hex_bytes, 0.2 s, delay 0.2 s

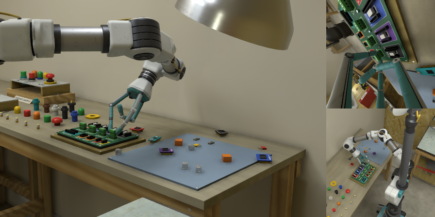R -145 383 1355, -43 72 -55, 90 32 -29, 42, tips 0 -19 199, -38 -22 123, -17 9 201. Base. Camera 418, 0 22 98, 100 -2 0

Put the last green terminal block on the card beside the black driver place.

808804804800800800D84800800800800800800800800800800800800
